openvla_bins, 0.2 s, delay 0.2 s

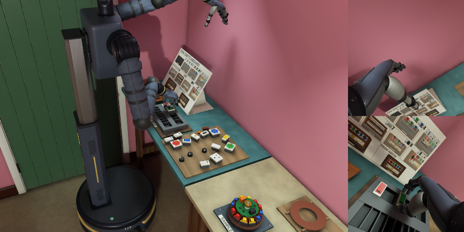R -20 -60 1784, 4 80 60, 91 -28 32, 35, tips 15 21 124, 24 72 125, 6 71 126, -10 40 66, -21 39 60. L 222 -484 1552, -3 82 57, -91 21 -35, 96, tips 15 12 123, 21 -106 124, 4 -106 125, -13 -107 122, -28 -104 102. Base. Camera 1853, 3 -82 -57

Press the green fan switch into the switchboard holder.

128 128 128 128 128 128 50 128 129 128 128 128 128 128 128 128 128 128 128 128 128 128 128 128 128 128 128 128 255 128 128 128 128 128 128 128 128 128 128 128 128 128 128 128 128 128 128
